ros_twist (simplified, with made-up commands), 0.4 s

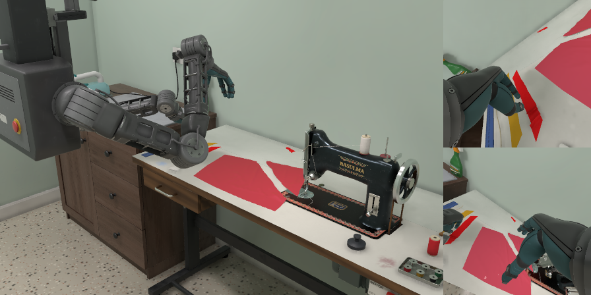R 559 -220 328, 0 0 -100, 100 0 0, 96, tips 15 -12 123, 21 106 124, 4 106 125, -13 107 122. L 625 5 76, 0 0 -100, -100 -5 0, 5, tips 15 -33 124, 15 -61 126, 7 -44 75, -10 -40 66. Base. Camera -579 -1408 801, 65 66 -38, 71 -70 0

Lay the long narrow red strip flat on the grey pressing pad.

right_twist: {linear: {x: 0.000, y: 0.000, z: 0.000}, angular: {x: 0.00, y: 0.00, z: 0.00}}
right_gripper: {position: 0.096}
right_thumb: {thumb_x: 0.000, thumb_y: 0.000, thumb_z: 0.000}
right_index: {index_x: 0.000, index_y: 0.000, index_z: 0.000}
right_middle: {middle_x: 0.000, middle_y: 0.000, middle_z: 0.000}
right_ring: {ring_x: 0.000, ring_y: 0.000, ring_z: 0.000}
left_twist: {linear: {x: -0.070, y: -0.003, z: -0.066}, angular: {x: 0.01, y: -0.02, z: 0.02}}
left_gripper: {position: 0.007}
left_thumb: {thumb_x: 0.000, thumb_y: 0.000, thumb_z: 0.000}
left_index: {index_x: 0.001, index_y: 0.003, index_z: -0.003}
left_middle: {middle_x: 0.000, middle_y: 0.000, middle_z: 0.000}
left_ring: {ring_x: 0.000, ring_y: 0.000, ring_z: 0.000}
cmd_vel: {linear: {x: 0.000, y: 0.000}, angular: {z: 0.000}}
